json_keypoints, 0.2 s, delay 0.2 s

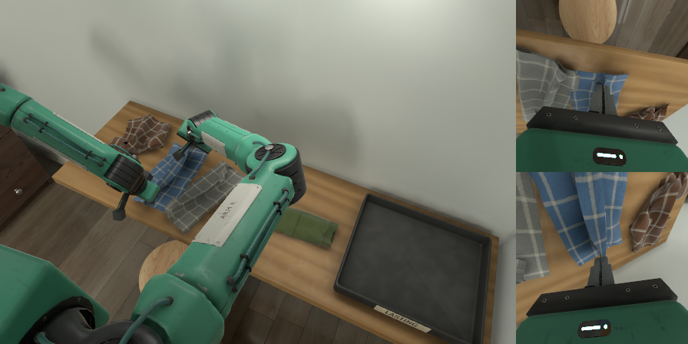R 737 42 61, 31 44 -84, 4 88 47, 2. L 520 86 52, 29 11 -95, 11 98 15, 2. Base. Camera 85 -393 927, 57 18 -80, 31 -95 0
{"right": {"points": [699.6, -10.9, 162.3, 736.3, 31.9, 55.8, 737.1, 51.5, 66.3]}, "left": {"points": [484.9, 73.2, 165.9, 521.0, 97.5, 53.5, 518.7, 75.5, 50.3]}, "base": [0.0, 0.0, 0.000]}

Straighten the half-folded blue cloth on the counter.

{"right": {"points": [695.4, -34.6, 132.1, 732.8, 12.0, 27.2, 733.7, 34.1, 40.5]}, "left": {"points": [483.9, 57.4, 144.6, 519.7, 81.0, 32.1, 517.6, 61.4, 29.1]}, "base": [0.0, 0.1, 0.000]}
